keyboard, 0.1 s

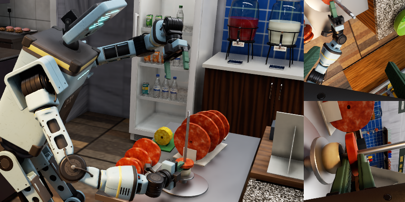R 161 764 1528, 55 1 83, 0 -100 1, 12. L 123 380 1612, 11 82 -56, 53 -53 -67, 110. Base. Camera 869, 2 30 95, 100 -5 0

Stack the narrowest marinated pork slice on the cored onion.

R> z15
